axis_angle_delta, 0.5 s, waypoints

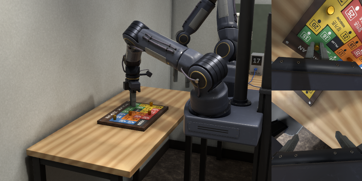R 304 -268 868, 0 0 -100, 73 -69 0, 110. L 502 -118 773, -1 0 -100, -64 76 0, 15. Base. Camera -247 1517 1371, 39 -88 -28, -91 -41 0

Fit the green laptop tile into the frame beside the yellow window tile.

right position: 0.0 0.0 0.0; rotation: -1.00 0.03 0.01 0.1
left position: 0.0 0.0 -0.2; gripper: 3.0
base: 0.0 0.0 0.0
